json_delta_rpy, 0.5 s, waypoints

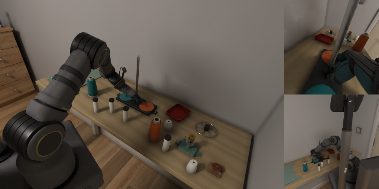R 522 190 33, 49 5 -87, 7 -100 -1, 13, tips 4 29 102, 20 54 106, 7 55 106. Camera 82 -357 569, 54 61 -58, 78 -63 6

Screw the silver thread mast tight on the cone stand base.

{"arm": {"position": {"x": -1.2, "y": -1.6, "z": 0.0}, "rotation": {"roll": -0.5, "pitch": -0.6, "yaw": -1.2}, "grip": 0.01, "thumb": {"thumb_x": 22.0, "thumb_y": 41.6, "thumb_z": -30.7}, "index": {"index_x": -2.9, "index_y": -35.8, "index_z": -22.0}, "middle": {"middle_x": -2.9, "middle_y": -21.0, "middle_z": -10.6}}}
